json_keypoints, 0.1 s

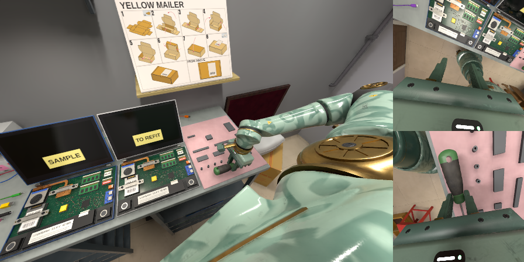R 258 -350 59, 3 10 -99, 97 -25 0, 27. L 398 249 364, 6 0 -100, -12 -99 0, 53. Base. Head -36 46. Camera 111 -47 586, 56 -41 -72, -59 -81 0
{"right": {"points": [254.8, -361.9, 178.0, 235.5, -343.9, 58.6, 280.8, -355.6, 58.7]}, "left": {"points": [390.9, 249.2, 484.0, 393.4, 212.5, 364.1, 402.0, 284.8, 364.3]}, "base": [0.0, 0.0, 0.000], "head": [-0.627, 0.803]}

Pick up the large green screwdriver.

{"right": {"points": [270.9, -341.9, 206.2, 266.6, -310.4, 90.1, 286.2, -314.3, 90.0]}, "left": {"points": [372.1, 202.3, 458.7, 380.3, 162.0, 341.2, 405.8, 223.3, 340.7]}, "head": [-0.624, 0.803]}
